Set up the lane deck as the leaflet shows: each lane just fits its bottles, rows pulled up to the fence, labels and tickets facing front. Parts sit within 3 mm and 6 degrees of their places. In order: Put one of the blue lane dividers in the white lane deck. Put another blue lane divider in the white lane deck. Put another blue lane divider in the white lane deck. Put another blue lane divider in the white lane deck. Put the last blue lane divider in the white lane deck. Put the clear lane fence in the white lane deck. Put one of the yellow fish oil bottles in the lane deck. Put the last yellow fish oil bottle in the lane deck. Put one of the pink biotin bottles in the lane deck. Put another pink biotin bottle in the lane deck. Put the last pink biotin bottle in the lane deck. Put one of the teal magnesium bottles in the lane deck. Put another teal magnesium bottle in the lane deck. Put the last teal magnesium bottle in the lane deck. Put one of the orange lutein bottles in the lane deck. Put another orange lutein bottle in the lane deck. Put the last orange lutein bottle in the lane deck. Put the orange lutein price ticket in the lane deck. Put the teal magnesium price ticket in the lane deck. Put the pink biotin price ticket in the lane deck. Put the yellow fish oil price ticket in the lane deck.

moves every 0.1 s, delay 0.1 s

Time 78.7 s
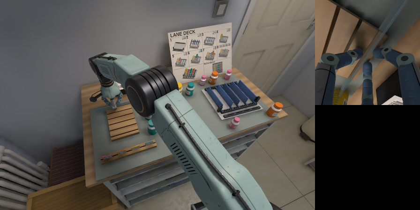C550 R443658384500600500467500594020t500483647i517509646m485509646e495568319 E481550

Rt500505500m504498500
Rt500505500i496498500m504498500
Rt500505500i496498500m504497500
Rt500500499i496498500m504497500
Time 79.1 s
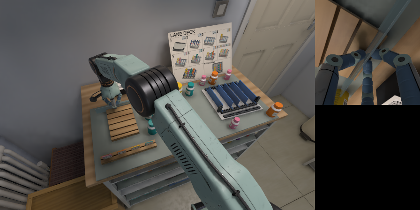C550 R443658384500600500467500594011t500488647i513508646m489507647e495568319 E481550

Rt500499499i496498500m504497500
Ri496497500m505497499
Ri496497500m505497500
Ri496497500m501499500
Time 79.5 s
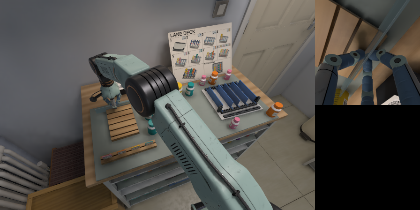C550 R443658384500600500467500594006t500486647i509505647m493505647e495568319 E481550

Ri495497500
Rt500504498i495497497m505497496
Rt500508496i491495493m511494493
Rt500512494i487493490m515491490
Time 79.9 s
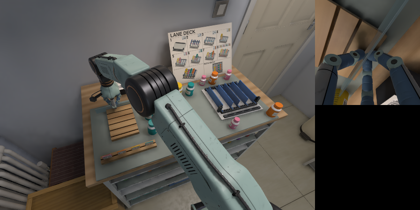C550 R443658384500600500467500594003t500486646i506503647m493504647e495568319 E481550

Rt500511495
Ri488493492
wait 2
R500493500
R500485500
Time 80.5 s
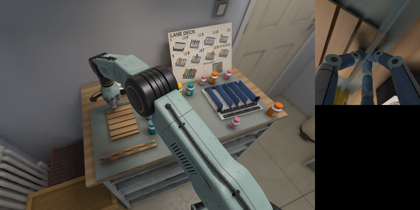C550 R443658384500600500467500594001t500488646i506503646m494503646e495568319 E481550

R500475500
R500466499
R500457500
R504456500
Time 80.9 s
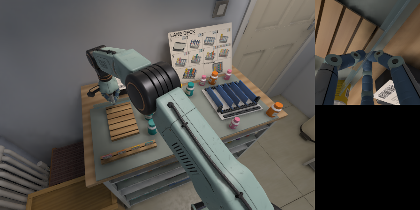C550 R443647384500600500467500594001t500488646i506503646m494503646e496564317 E481550

R515465500500502500500
R529476500500505500500
R542484500499509500500
R550488500499515500500
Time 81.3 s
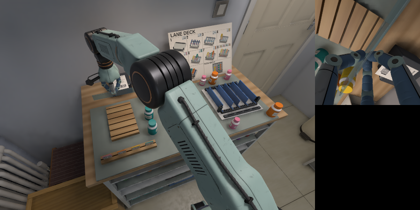C550 R449632384500600500470499596001t500488646i506503646m494503646e501554315 E481550

R553491500499522500500
R554493500499527500500
R554495501499531500500
R555495501499535499500
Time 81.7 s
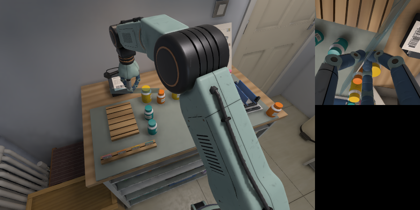C550 R471628384499600500500500600001t500488646i506503646m494503646e514540311 E481550

R555496500499537499500
R554497500500537500500
R554499500500536500500
R554499500500536500500
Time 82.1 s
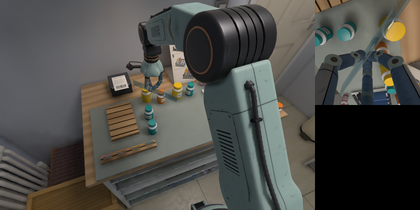C550 R493627384498600499546501589001t500488646i506503646m494503646e526532308 E481550

R555499501500536500500
R554500500500536500500
R554501500500536500500
R554501500500536500500
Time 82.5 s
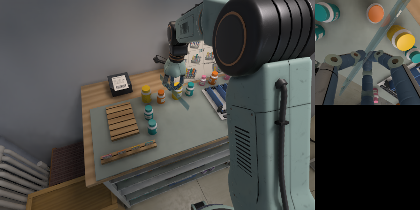C550 R519626384497600501589502545001t500488646i506503646m494503646e536528305 E481550

R555502501500536500500
R554503500500536500500
R554503500500536500500
R555503500500537499500
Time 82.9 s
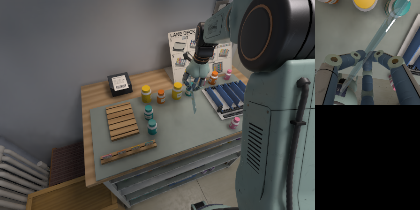C550 R543627384497600503600503493001t500488646i506503646m494503646e544526304 E481550

R554504501500537499500
R553505501501535499500
R553506500501535499500
R554506500501535499500
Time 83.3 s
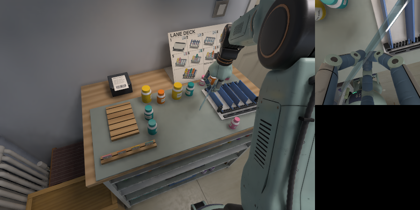C550 R567629384499600504581504441001t500488646i506503646m494503646e552527305 E481550

R554508501500532499500
R554509501500528499500
R552511501500522499500
R550513500501516499500
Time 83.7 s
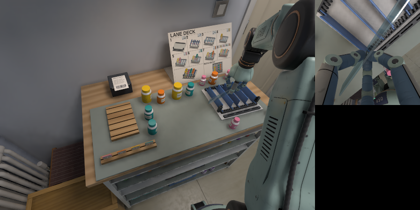C550 R588632384501600505548504413001t500488646i506503646m494503646e561530308 E481550

R540515500501509499500
R529516501500504499500
R516515501
R507512501
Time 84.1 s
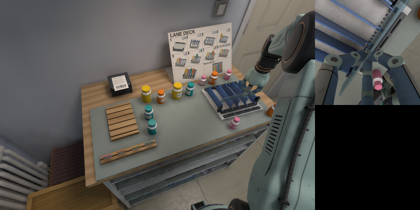C550 R608639384502600505529504404001t500488646i506503646m494503646e570536312 E481550

hold
R500502499
hold
hold
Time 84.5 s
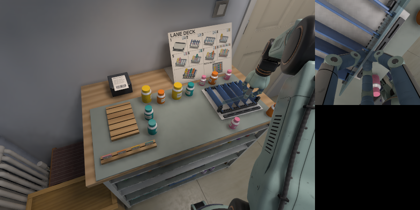C550 R610642384503600505529504404001t500488646i506503646m494503646e572538313 E481550

R500502500499501499500
R500505500498501498500
R500507500498500499500
R499507500
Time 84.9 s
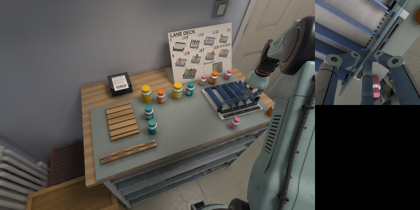C550 R611643384504600503528502404001t500488646i506503646m494503646e571539314 E481550

R498506499
R497505499500500501500
R498505500499500502500
R501507501499500503500
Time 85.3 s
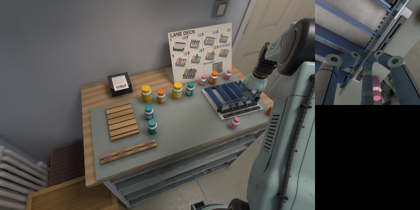C550 R610646384504600502528501404001t500488646i506503646m494503646e572540315 E481550

R501511500499500503500
R501513500499500503500
R500513500
R500512500
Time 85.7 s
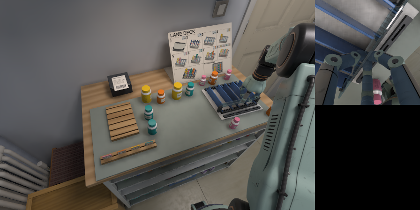C550 R610650384500600501528501404001t500488646i506503646m495503646e574543317 E481550

hold
hold
R500501500
hold
Rt500507496i491495494m510494494
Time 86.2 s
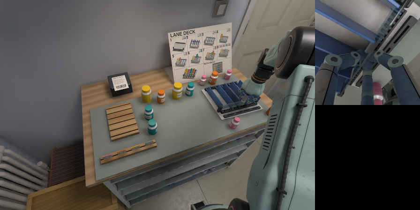C550 R610653384499600501528501404002t500487646i507504646m494503646e574544318 E481550

Rt500502499i497498498m504498498
Rt500499500i501501500m499501500
Rt500497500i503502500m497502500
Rt500495500i504502500m496502500
Rt500492500i508504500m491505500
Rt500495500i508504500m491504500
Rt500499500
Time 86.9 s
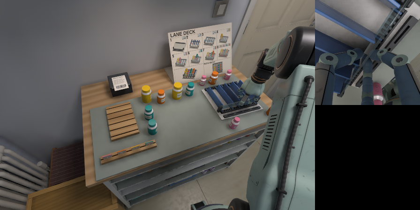C550 R610653384499600500528501404012t500482646i510506646m490506646e574544318 E481550

Ri503502501
hold
hold
R500493500
R499484500t500493501i506504500m494504501
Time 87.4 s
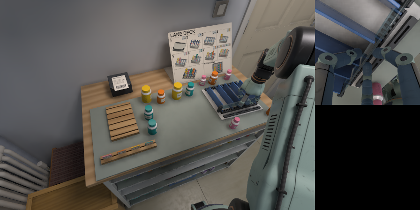C550 R610653384499600500528501404022t500481646i517509647m483509646e574544318 E481550

R495476501t500481501i516509500m484510501
R488471503500499500500t500481500i516510500m484510500
R475471506500498500500i512507500
R463474509500497500500
